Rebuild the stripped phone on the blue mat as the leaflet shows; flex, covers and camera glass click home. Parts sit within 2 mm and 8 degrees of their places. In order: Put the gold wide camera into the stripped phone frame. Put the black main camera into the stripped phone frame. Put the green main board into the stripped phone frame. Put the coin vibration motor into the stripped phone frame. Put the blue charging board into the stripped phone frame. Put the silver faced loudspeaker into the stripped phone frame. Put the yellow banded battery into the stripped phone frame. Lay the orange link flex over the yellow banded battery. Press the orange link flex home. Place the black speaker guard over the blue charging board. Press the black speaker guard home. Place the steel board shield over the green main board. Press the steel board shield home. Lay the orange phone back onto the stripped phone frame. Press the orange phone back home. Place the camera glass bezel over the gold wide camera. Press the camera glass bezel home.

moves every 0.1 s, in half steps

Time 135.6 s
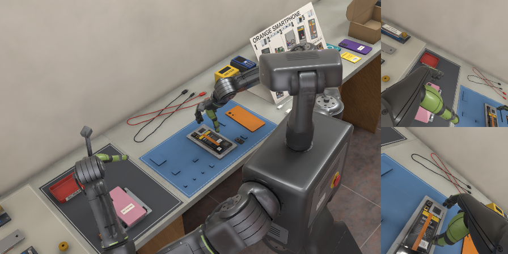C541 R496773564506600494435508575079t515500624i524593625m507594625r490541566l478539559e584707563 L418732479548556567587461470096t515512623i521394624m504394625r487393622l472396602e444743385

R557490529502444504500t500505500i500498500m500496500
R565494534502432504500t500504500i500496500m500496500
R561496533502434504500t500503500i500499500
R553498529502440504500t500508500i500496500m500496500r500500498l501500498
R549500528502442504500t500501500i500499500m500499500r500499500l501500500
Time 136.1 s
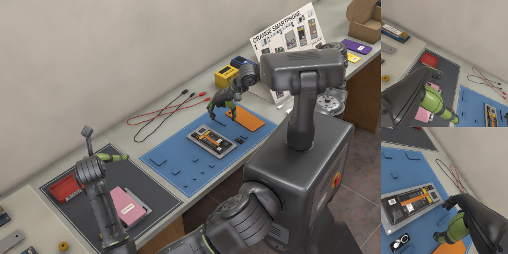C541 R511772571505600498406505534065t515507625i524587626m507588625r490541566l478539559e606706559 L418732479548556567587461470096t515512623i521394624m504394625r487393622l472396602e444743385

R547502528500442504500t500505500i500496500m500496500r500500499l500500499
R547504526500442504500t500497500i500499500m500499500r500500501l500500501
R549506526500442504500i500500499r500500501
R553510527500436504500i500501500m500501500
R555514529498430504500i500501500
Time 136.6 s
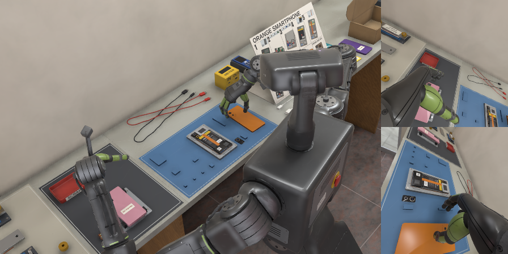C541 R526774580502600500403502474062t515508625i524585625m507585625r490540566l479539559e612708557 L418732479548556567587461470096t515512623i521394624m504394625r487393622l472396602e444743385

R544518522498436504500
R532520515498448502500e467504513
R521518508500470502500
R510512503
hold
